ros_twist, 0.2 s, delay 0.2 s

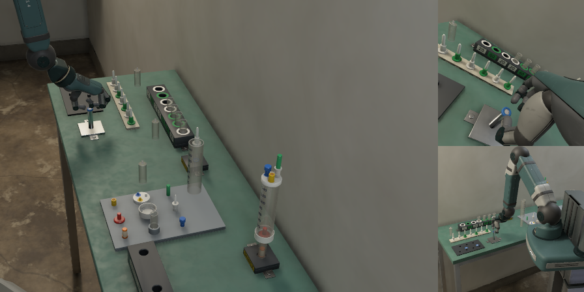R 284 -407 70, 16 2 -99, 24 -97 2, 16, tips 17 25 107, 17 68 108, 6 44 74. Base. Camera -1209 -820 980, 83 2 -56, 6 -100 6

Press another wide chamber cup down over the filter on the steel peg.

twist: {linear: {x: -0.014, y: -0.197, z: 0.005}, angular: {x: 0.00, y: 0.14, z: 0.04}}
gripper: {position: 0.016}
thumb: {thumb_x: 0.000, thumb_y: 0.000, thumb_z: 0.000}
index: {index_x: 0.000, index_y: 0.000, index_z: 0.000}
middle: {middle_x: 0.000, middle_y: 0.000, middle_z: 0.000}
cmd_vel: {linear: {x: 0.000, y: 0.000}, angular: {z: 0.00}}
